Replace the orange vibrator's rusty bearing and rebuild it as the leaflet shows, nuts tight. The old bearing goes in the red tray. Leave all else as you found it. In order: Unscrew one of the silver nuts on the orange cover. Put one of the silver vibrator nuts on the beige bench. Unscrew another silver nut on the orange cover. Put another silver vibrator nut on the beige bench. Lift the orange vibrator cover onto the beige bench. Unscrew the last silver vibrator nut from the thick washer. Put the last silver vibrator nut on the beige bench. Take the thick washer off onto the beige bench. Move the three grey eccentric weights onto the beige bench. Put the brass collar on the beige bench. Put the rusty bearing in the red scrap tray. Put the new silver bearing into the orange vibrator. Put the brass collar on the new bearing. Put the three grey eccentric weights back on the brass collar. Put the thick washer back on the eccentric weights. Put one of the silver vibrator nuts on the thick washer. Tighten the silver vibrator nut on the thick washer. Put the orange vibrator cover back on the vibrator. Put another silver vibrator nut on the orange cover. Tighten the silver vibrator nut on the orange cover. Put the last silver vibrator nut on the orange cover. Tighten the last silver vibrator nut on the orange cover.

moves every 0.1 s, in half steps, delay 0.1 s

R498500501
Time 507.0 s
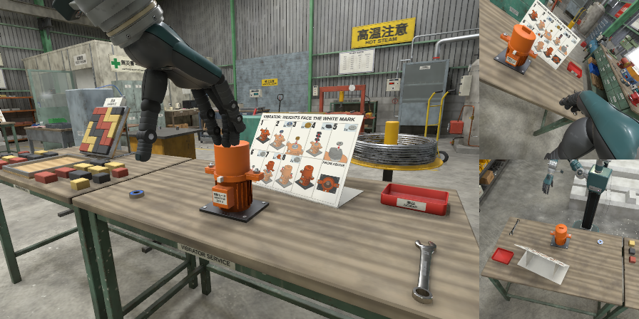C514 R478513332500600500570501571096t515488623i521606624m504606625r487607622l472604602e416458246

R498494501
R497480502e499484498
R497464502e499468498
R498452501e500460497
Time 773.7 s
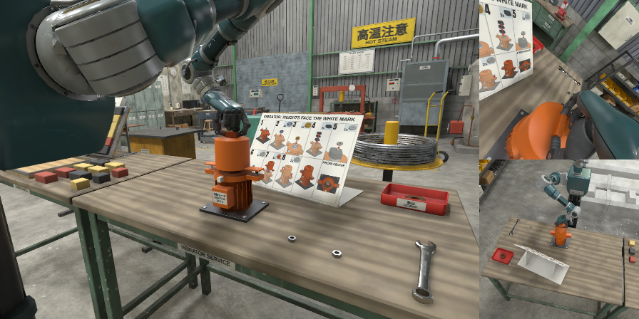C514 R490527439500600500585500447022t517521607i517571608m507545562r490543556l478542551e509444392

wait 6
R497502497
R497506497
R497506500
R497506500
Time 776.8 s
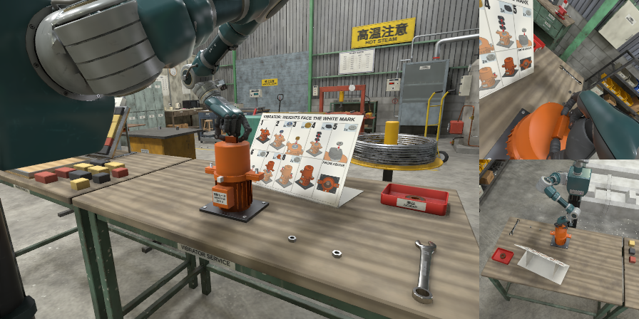C514 R490531439500600500585500447028t515517608i516576608m507545563r490543556l478542551e510446393

Rt501501499m500500506r500499503l501498505
R497496500m500500505r500500502l501499504
R497484500m500499504r500500502
R497468497r500500502
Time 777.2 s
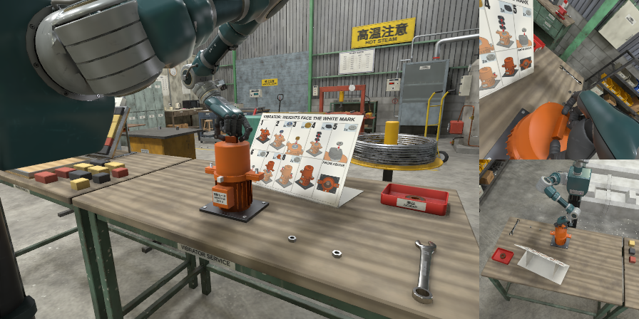C514 R490531439500600500585500447030t516516607i516577607m507544571r490541561l479539557e510446393

R501452492500502500500r500500502l500500502
R512446480502502499500r500500502
R531462459502504499500r500500502
R545488436503506497500t501504499i501496500r500500502
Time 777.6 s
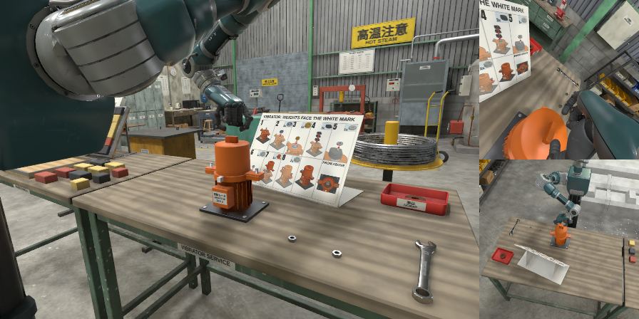C514 R491522438500600501584500446029t516516607i516577607m507543574r490541564l479539559e511441389

R558512423503508497500t501505499i501495500
R563528416505508496500t501505500i501495500e552504428
R563540416505510496500t500503500i500495500e547508429
R558544417505510493500t500502500i500495500e547516429
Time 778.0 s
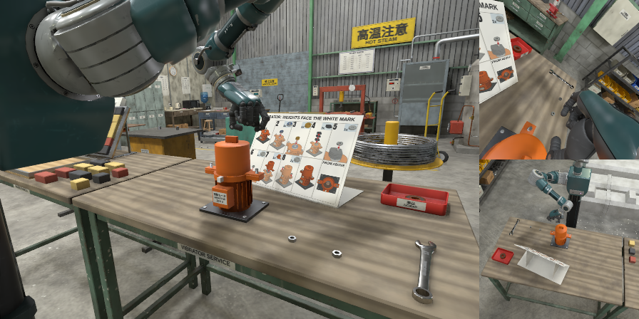C514 R504523422502600503582501442022t517521606i517573607m507543574r490541566l479539560e521440374

R557546418505512493500e547526429
R560546419505512493500t500501500e549540422
R560546419506512495500t500499500i500499500e550556411
R560548419506512495500t500504499i501495498m500500499r500500499l500500498e547564403
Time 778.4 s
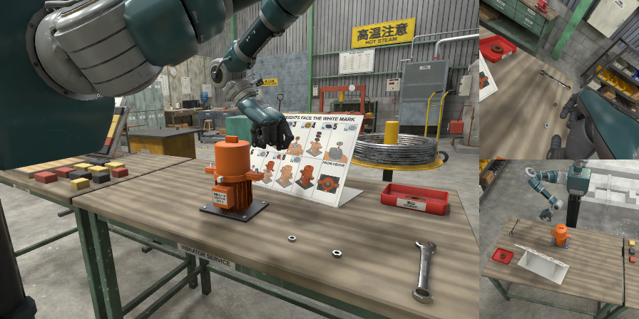C514 R517533405506600507577500436018t517523606i517568607m507543574r490541566l479539560e531445358

R560548419505512493500t500503500i500501500m500500501r500499500l501500500e542578397
R558552420505512493500t500503500i500498500m499500500l501500500e532588392
R554558424505512493500t500500501i499503501m499500501r500500501l500500501e521588394
R550566429503512495500e509590401
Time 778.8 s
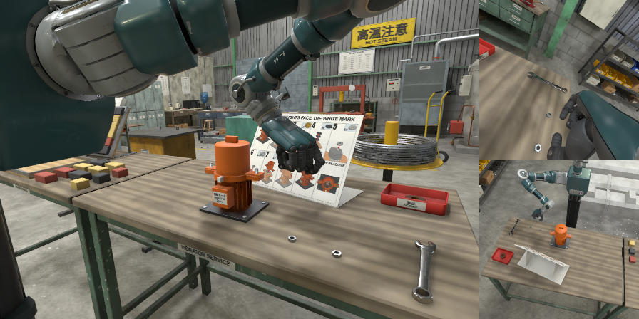C514 R530544388510599511571501430014t517526606i517567607m506543574r490540566l479539559e540461336

R545576436503510495500e499584418
R540584445503508495500e494572437
R528584461503506495500e497550466
R516574476502504496500
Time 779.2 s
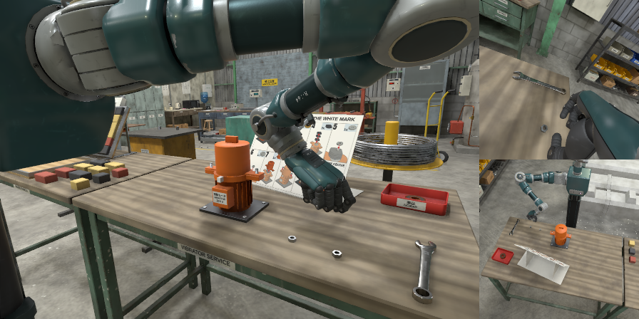C514 R540560374514598513566500425015t517526607i517568608m506543574r490540566l478539560e540478319

R507554489
R499532496e497522500
R496514498
hold
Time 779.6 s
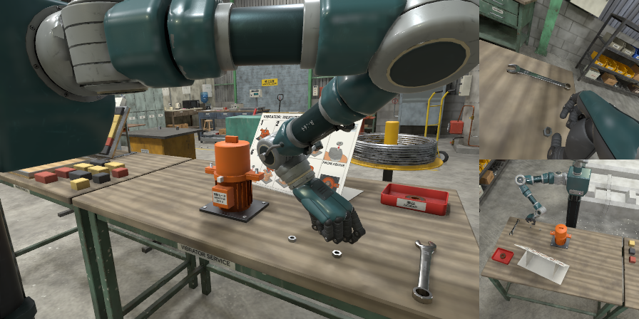C514 R543572371516598513564500423015t517526607i517568608m506543574r490540566l478539560e540484319

R498498501
hold
hold
R497504500
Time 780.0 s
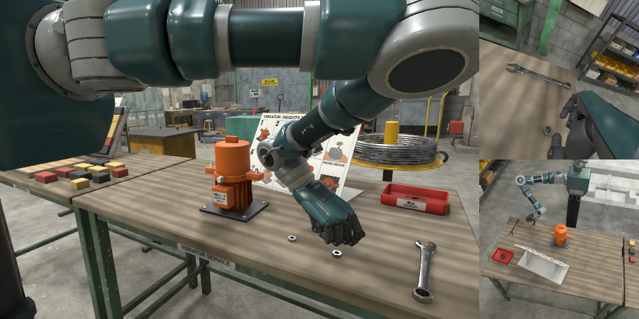C514 R543573371516598513564500423015t517526607i517568608m506543574r490540566l478539560e540484318

R498510501500498500500
R501522502500494500500
R503532503502490499500
R504538505502490499500e498524504
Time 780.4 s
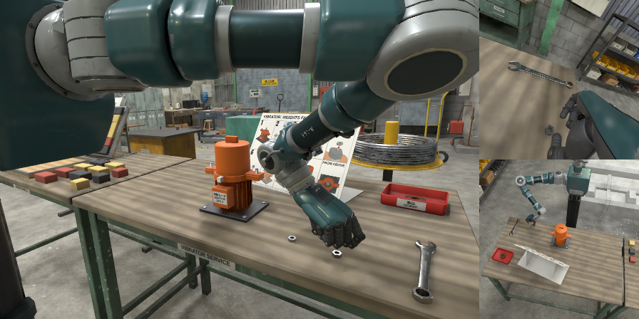C514 R543575371515598513566500425015t517526607i517568608m506543574r490540566l478539560e541485319

R503536503500490500500
R501526502500492500500
R500514503
R498506501
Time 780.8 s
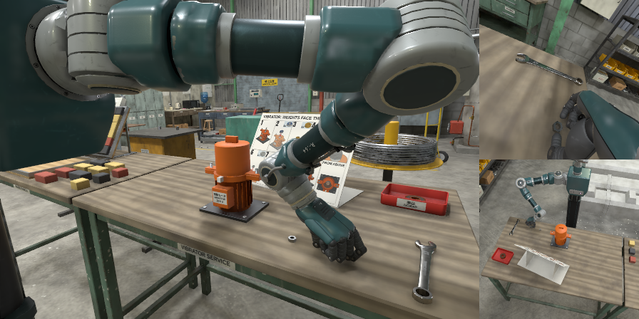C514 R544583372514598515571500429015t517526607i517568608m506543574r490540566l478539560e541489321

hold
Rt501503500i500497500
Rt501505500i501495500
hold
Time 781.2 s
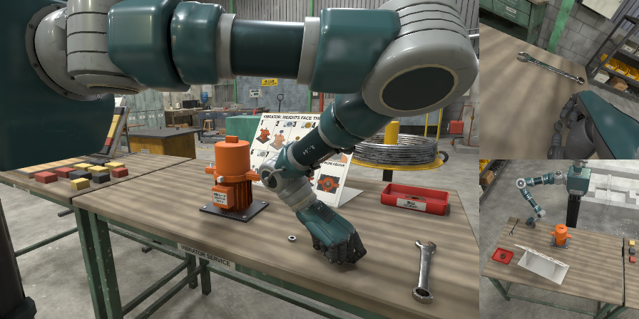C514 R544584372515598515571500430013t517527606i517567608m506543574r490540566l478539560e541489321

Ri500495500
Ri500495500
Rt500501500i500495500
Rt500502500i501495500
